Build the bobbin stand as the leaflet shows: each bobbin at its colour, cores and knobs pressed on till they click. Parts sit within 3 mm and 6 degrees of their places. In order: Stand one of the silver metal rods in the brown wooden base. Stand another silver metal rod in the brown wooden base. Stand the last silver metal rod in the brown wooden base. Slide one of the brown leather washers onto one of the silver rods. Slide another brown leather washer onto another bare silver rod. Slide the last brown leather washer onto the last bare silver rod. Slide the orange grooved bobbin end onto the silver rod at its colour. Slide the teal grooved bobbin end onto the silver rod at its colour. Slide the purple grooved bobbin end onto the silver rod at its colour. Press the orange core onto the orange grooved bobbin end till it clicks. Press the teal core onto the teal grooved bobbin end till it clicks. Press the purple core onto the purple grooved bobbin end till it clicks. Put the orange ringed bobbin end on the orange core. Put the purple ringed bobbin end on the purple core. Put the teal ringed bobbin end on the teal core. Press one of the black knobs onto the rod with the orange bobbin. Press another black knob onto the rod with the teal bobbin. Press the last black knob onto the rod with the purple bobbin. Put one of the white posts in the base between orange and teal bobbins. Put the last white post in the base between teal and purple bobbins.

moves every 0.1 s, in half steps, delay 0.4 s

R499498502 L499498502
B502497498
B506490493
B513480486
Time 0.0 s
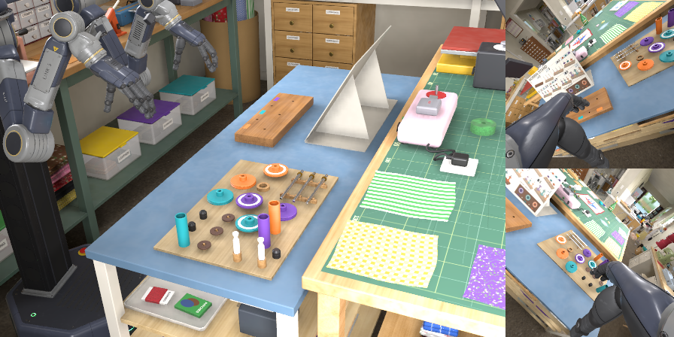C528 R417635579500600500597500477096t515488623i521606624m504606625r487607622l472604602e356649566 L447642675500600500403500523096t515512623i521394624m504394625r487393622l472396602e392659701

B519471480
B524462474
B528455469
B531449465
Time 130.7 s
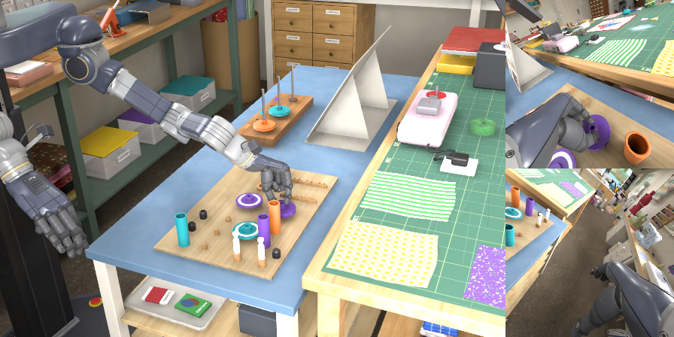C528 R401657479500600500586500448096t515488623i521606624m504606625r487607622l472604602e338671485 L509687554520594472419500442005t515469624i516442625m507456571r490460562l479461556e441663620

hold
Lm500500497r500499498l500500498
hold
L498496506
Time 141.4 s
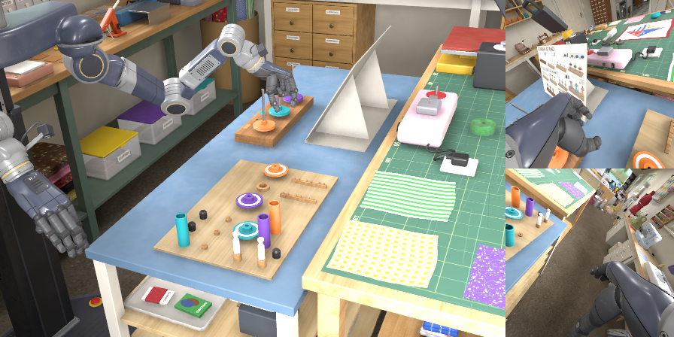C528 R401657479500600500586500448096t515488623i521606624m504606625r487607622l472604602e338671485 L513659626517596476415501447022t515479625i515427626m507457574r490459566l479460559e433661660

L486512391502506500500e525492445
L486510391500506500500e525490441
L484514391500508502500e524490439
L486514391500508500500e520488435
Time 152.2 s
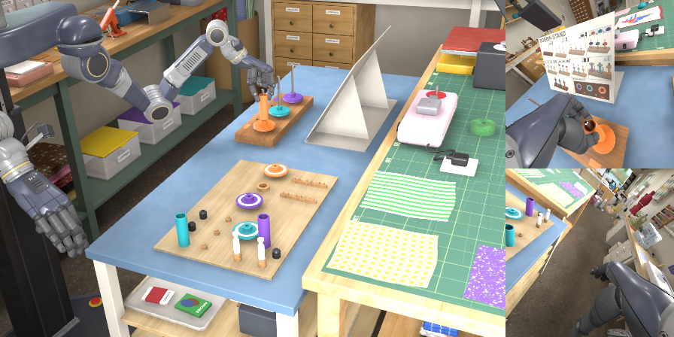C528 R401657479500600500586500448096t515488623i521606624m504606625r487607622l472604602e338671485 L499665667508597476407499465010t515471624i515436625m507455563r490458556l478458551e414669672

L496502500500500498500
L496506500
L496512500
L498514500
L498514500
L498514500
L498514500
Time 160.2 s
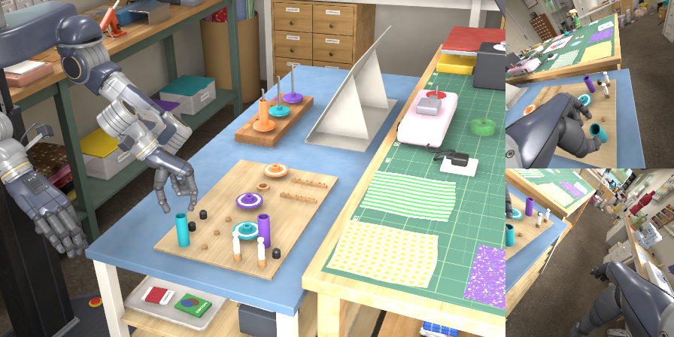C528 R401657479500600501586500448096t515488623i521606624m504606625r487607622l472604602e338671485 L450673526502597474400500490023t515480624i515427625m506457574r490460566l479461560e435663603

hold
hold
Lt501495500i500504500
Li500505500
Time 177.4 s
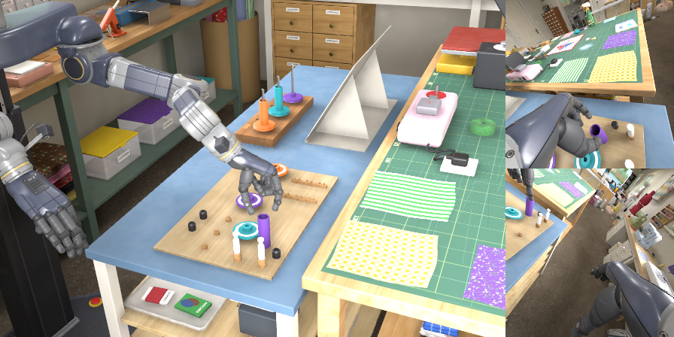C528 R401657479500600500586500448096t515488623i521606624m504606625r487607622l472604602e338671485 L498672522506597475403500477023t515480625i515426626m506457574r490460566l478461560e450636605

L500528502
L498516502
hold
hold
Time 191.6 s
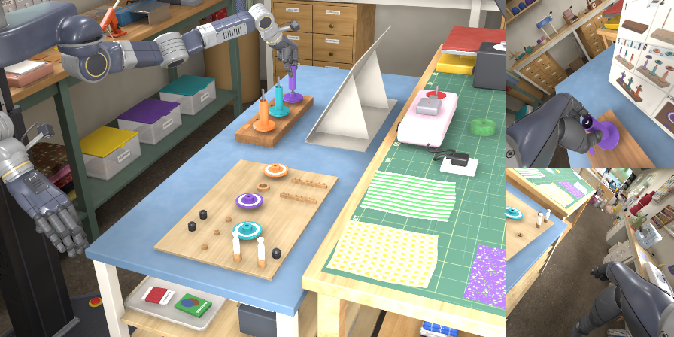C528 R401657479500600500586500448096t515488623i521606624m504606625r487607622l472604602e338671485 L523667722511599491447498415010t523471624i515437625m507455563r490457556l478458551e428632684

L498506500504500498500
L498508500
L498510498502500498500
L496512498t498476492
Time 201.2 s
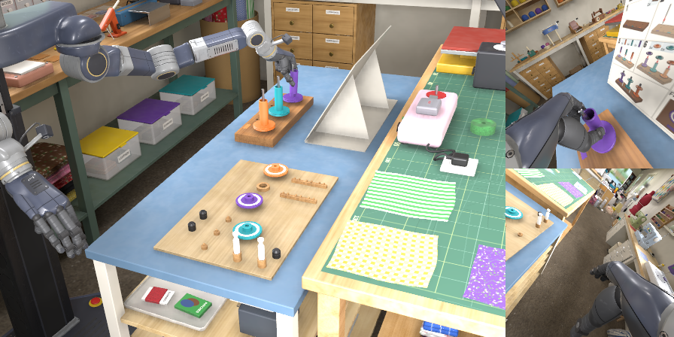C528 R400657479500600501586500448096t515488623i521606624m504606625r487607622l472604602e338671485 L522675722524597493447507415008t530468623i517437625m507455562r490457556l478458551e421642686

L496504500
L496498502
L498494500t493474490
L496488500
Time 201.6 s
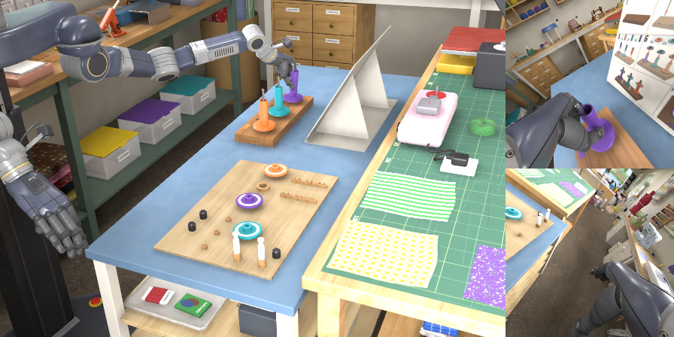C528 R401657479500600501586500448096t515488623i521606624m504606625r487607622l472604602e338671485 L522678722523597492448506415008t528468623i515437625m507455562r490457556l478458551e421643686

L496484500
L496486500t496473489
hold
hold
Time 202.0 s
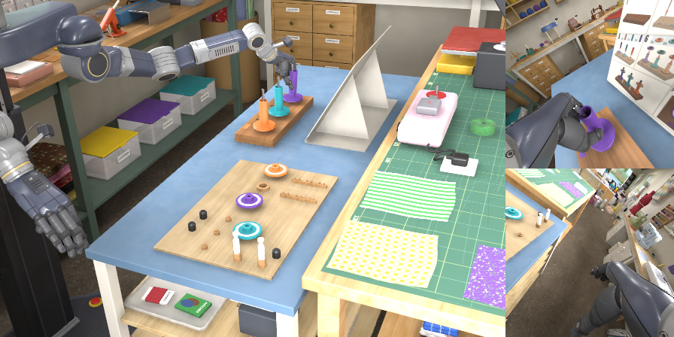C528 R401657479500600500586500448096t515488623i521606624m504606625r487607622l472604602e338671485 L522677723522597492448504415009t525469624i515436625m507455562r490457556l478458551e421642686

Lt497473489
hold
hold
L498490498t498473489i505528489
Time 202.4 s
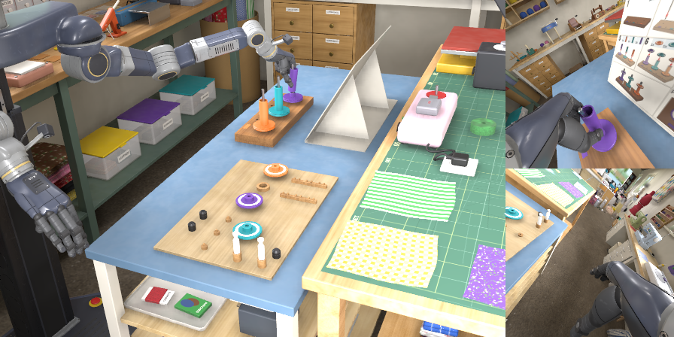C528 R401657479500600500586500448096t515488623i521606624m504606625r487607622l472604602e338671485 L522676723522597492448504415009t525469624i515436625m507455562r490457556l478458551e421641686

L498484498
L498482498
L496482500
hold
Lt499474490i504529488
hold
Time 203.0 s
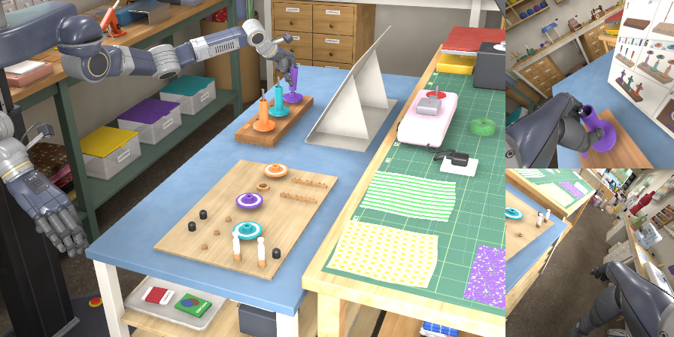C528 R401657479500600500586500448096t515488623i521606624m504606625r487607622l472604602e338671485 L522673723522597492448504415009t525469624i516435626m507455562r490457556l478458551e421641687

L498498498
hold
hold
hold
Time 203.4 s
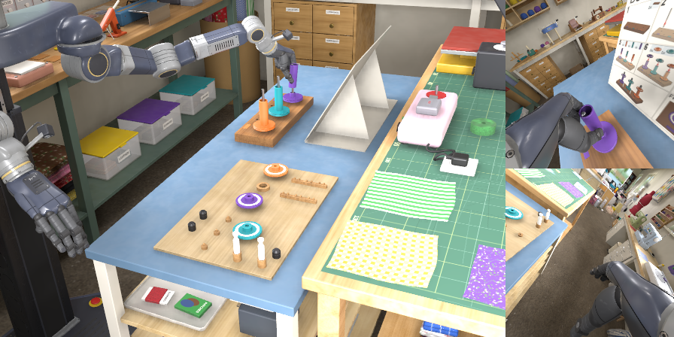C528 R401657479500600500586500448096t515488623i521606624m504606625r487607622l472604602e338671485 L522672723522597492448504415008t527469624i516436626m507455562r490457556l478458551e421640687

hold
hold
L498504500502500496500
L496510500502500492500e486512505
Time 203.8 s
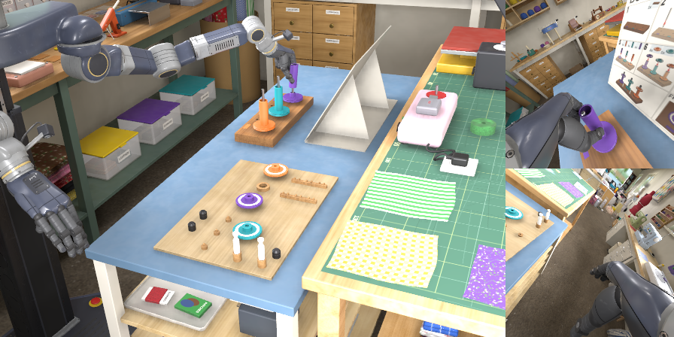C528 R401657479500600500586500448096t515488623i521606624m504606625r487607622l472604602e338671485 L522672722522597492448504415008t527468624i516436626m507455562r490457556l478458551e421640687

L494512500502500492500e482514507
L494510500502500492500
L492512500502500492500t498474489
L494508500502500492500
hold
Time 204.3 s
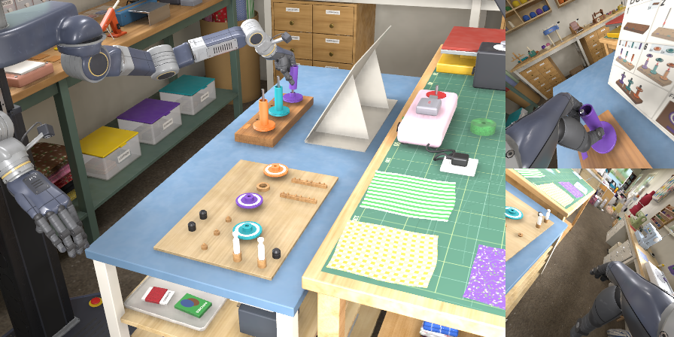C528 R401657479500600500586500448096t515488623i521606624m504606625r487607622l472604602e338671485 L522674723526596493448508415008t528468624i516436626m507455562r490457556l478458551e419642688

L498500498
Lt496476491
hold
hold
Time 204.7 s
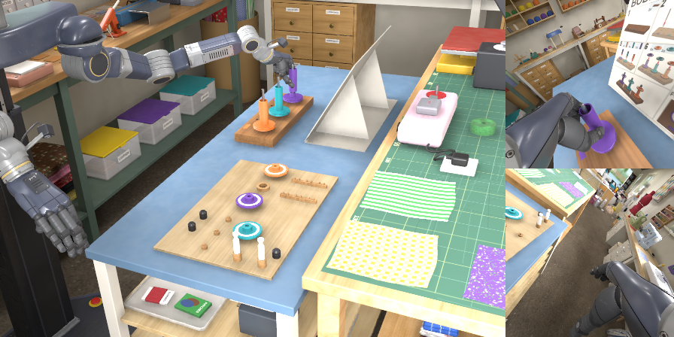C528 R401657479500600500586500448096t515488623i521606624m504606625r487607622l472604602e338671485 L522676723530595495448511415007t530467623i515436626m507455562r490457556l478458551e416646688

L496498500504500500500t494480493i504524491
L496500500508500500500t493483494i503521492
L496500500508500498500t494484495i503520493
L494500502506500498500t494486496i503518494
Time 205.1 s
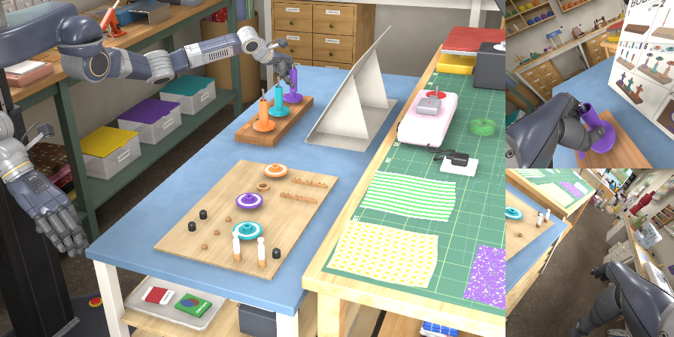C528 R401657479500600500586500448096t515488623i521606624m504606625r487607622l472604602e338671485 L522676722530595495448512415007t531467623i515436626m507455562r490457556l478458551e416646688

L494500500t494486496i502517494
Lt494486496i502516495
Lt495486496
Lt496486496i502515495
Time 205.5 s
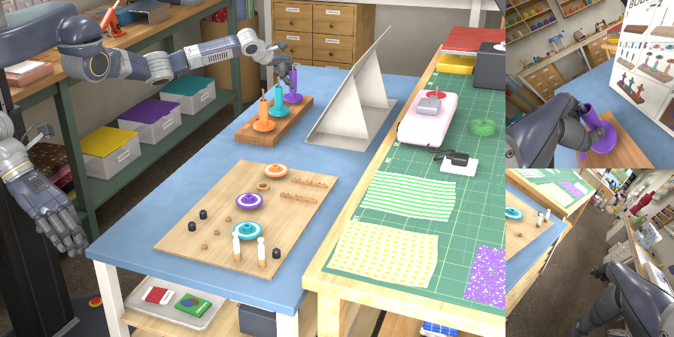C528 R401657479500600500586500448096t515488623i521606624m504606625r487607622l472604602e338671485 L521677723530595500448516416008t529469623i515436626m507455562r490457556l478458551e415647688

Lt496487496
hold
hold
hold
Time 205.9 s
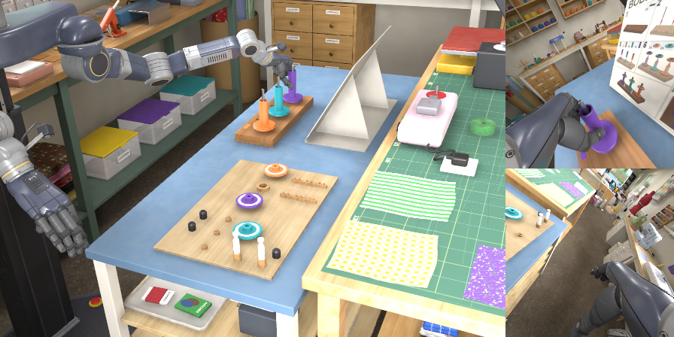C528 R401657479500600500586500448096t515488623i521606624m504606625r487607622l472604602e338671485 L521677723530595500448516416009t527469624i515436626m507455562r490457556l478458551e415647688

L498496500498500500500i502514496
L500496500494500498500
L500496500492500498500
L498498500492500498500
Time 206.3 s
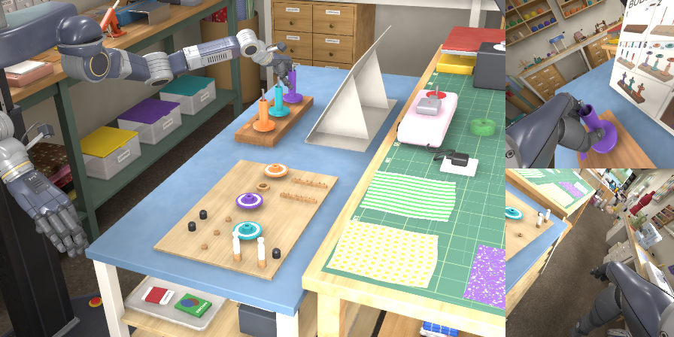C528 R401657479500600500586500448096t515488623i521606624m504606625r487607622l472604602e338671485 L521677723530595500448516416009t527469624i515436626m507455562r490457556l478458551e415647688

L498500500
L496504500
L498506498
L498506500
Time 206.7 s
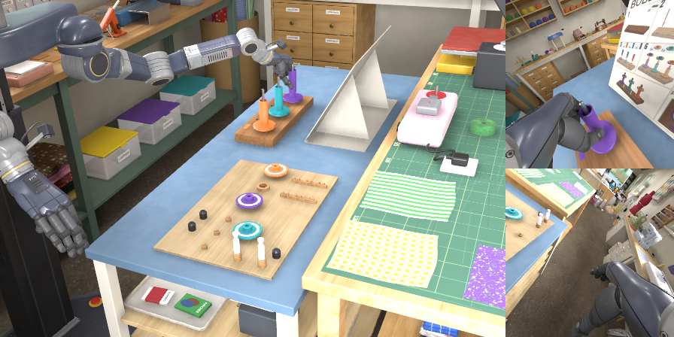C528 R401657479500600500586500448096t515488623i521606624m504606625r487607622l472604602e338671485 L522677723532595495448513415009t527469624i515436626m507455562r490457556l478458551e415647688

L498506500
hold
hold
L498500500
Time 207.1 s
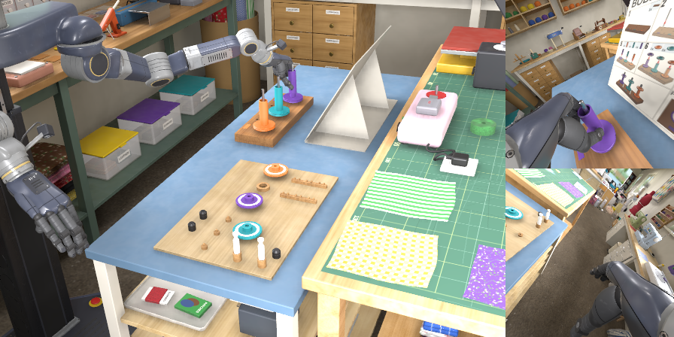C528 R401657479500600500586500448096t515488623i521606624m504606625r487607622l472604602e338671485 L522678723532595495449513415009t527469623i515435626m507455562r490457556l478458551e415647688

L498498500
L498494500
L498492500
hold
hold
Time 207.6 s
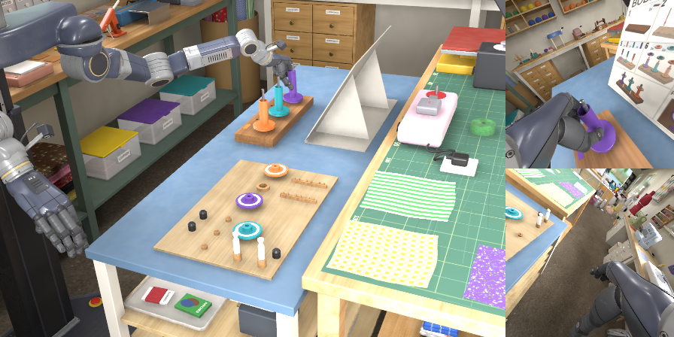C528 R401657479500600500586500448096t515488623i521606624m504606625r487607622l472604602e338671485 L522678723532595495449512415009t527469623i515435626m507455562r490457556l478458551e415647688

L496496498
hold
hold
hold
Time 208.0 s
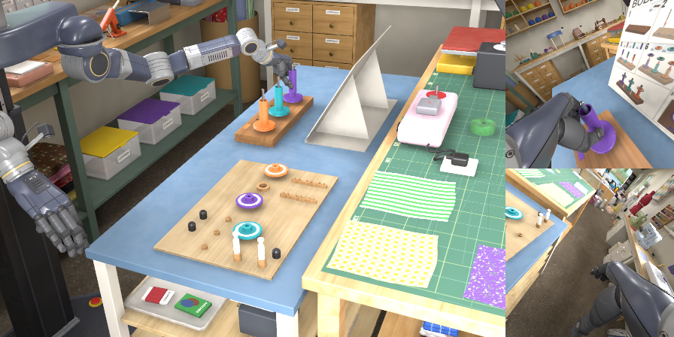C528 R401657479500600500586500448096t515488623i521606624m504606625r487607622l472604602e338671485 L522677723532595495449512415009t527469623i515435626m507455562r490457556l478458551e415647688

hold
L498498498
L498502498
L498506498
L496506500
L496506500
